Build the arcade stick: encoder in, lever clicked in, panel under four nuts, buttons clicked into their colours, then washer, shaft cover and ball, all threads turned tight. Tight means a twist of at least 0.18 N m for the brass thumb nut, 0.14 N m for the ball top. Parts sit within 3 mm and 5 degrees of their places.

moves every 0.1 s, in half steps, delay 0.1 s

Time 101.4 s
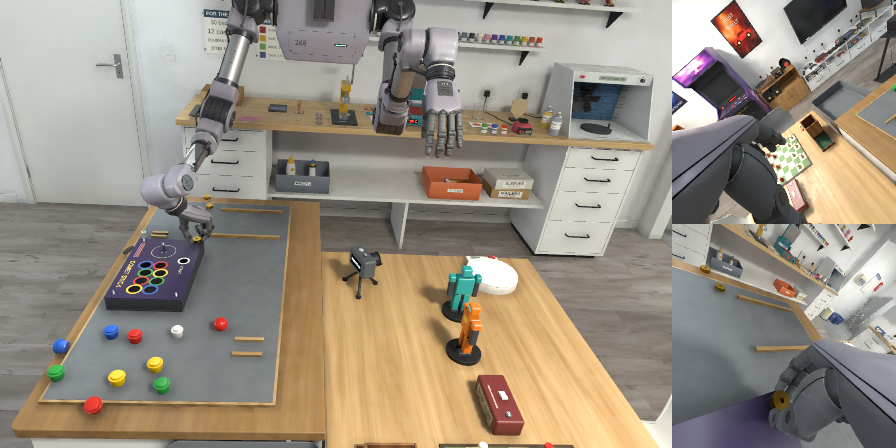C529 R409694563500600500573500569017t514531624i522563625m505562624r489540565l473538558e419614611 L559592514500600500500500600096t515512623i526395624m505394625r484394622l460398603e546601591

R499500502500544500500i498479492r500500497
R499500502500582500500t506531486i498480493m500488495r500500497l500500498
R501500503500600500500t506527489i499483494m500490496r500500497l500500498
R501500503500604500500t506523492i499485495m500492497r500501497l500500498
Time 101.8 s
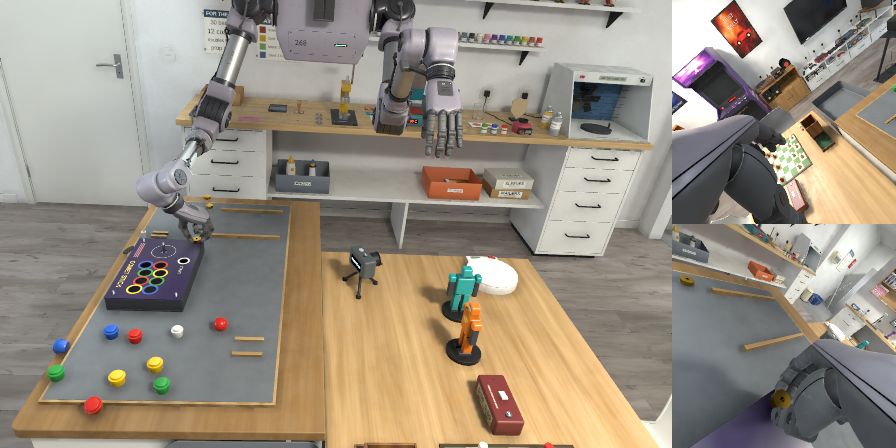C529 R409694563500600500594500534016t513532623i522564625m505562624r489540561l473538555e411617623 L559591514500600500500500600096t515512623i526395624m505394625r484394622l460398603e546601591

R501500503498604499500t504518494i499488496m500494498r500501497l500501498
R501500503498604499500t503514496i499490497m500496499l500501498
R501500503498606499500t503511497i499491498m500498500r500501498l500501498
R502500501498606499500t503510497i499492498
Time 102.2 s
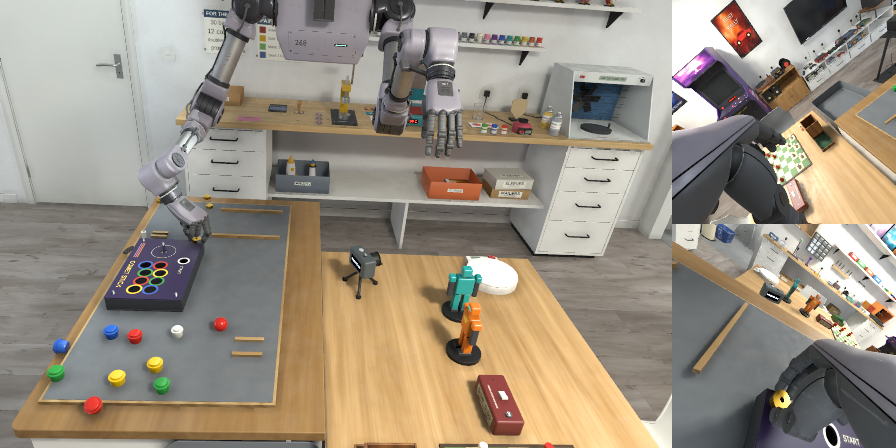C529 R409694563499600501591501459017t514531624i522564625m505563624r488541557l473539553e404619646 L559592514500600500500500600096t515512623i526395624m505394625r484394622l460398603e546601591

R502500501498606499500m500498499r500501499l500501499
R502502501498604499500t503511497i499491497m500497499r500501499
R502502501497604501500t503514496i499489497m500496498l500501499
R502500501499606502500t504518495i499488497m500495498
